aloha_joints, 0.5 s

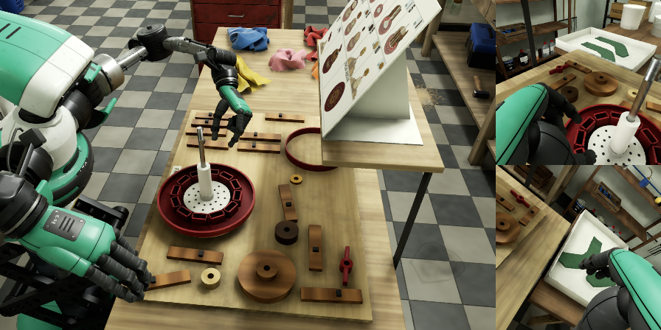R joints 154 84 -85 101 95 -106 18, 411 -427 322, 0 0 -100, 100 0 0, 96, tips 15 -12 123, 21 106 124, 4 106 125, -13 107 122, -28 104 102. L joints 116 65 -88 109 126 -50 18, 501 84 174, -29 -58 -76, -84 53 -8, 24, tips 15 -20 124, 15 -74 125, 7 -44 69, -10 -41 60, -22 -40 55. Torso joints 153. Base. Camera 652 -749 826, -8 75 -66, 99 10 -1
[2.020, 1.126, -1.531, 1.908, 2.198, -0.871, 0.319, 0.25, 0.015, -0.020, 0.124, 0.015, -0.074, 0.125, 0.007, -0.044, 0.069, -0.010, -0.041, 0.060, -0.022, -0.040, 0.055, 2.681, 1.469, -1.490, 1.763, 1.651, -1.856, 0.306, 1.00, 0.015, -0.012, 0.123, 0.021, 0.106, 0.124, 0.004, 0.106, 0.125, -0.013, 0.107, 0.122, -0.028, 0.104, 0.102, 0.153, 0.000, 0.000, 0.000]

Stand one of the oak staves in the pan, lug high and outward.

[1.929, 1.029, -1.483, 1.578, 2.293, -1.210, -0.465, 0.25, 0.015, -0.020, 0.124, 0.015, -0.074, 0.125, 0.006, -0.043, 0.074, -0.010, -0.040, 0.066, -0.022, -0.039, 0.058, 2.682, 1.468, -1.489, 1.761, 1.651, -1.858, 0.306, 1.00, 0.015, -0.012, 0.123, 0.021, 0.106, 0.124, 0.004, 0.106, 0.125, -0.013, 0.107, 0.122, -0.028, 0.104, 0.102, 0.152, 0.000, 0.000, 0.000]
